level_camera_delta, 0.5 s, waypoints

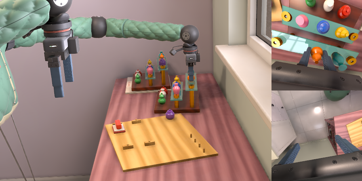R -194 283 944, 0 100 0, 4 0 100, 110. L 226 571 1880, 0 100 0, 7 0 100, 35. Base. Camera 1463, -2 31 95, 100 7 0

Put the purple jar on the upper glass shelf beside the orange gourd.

R500500500 L500481501500500500513
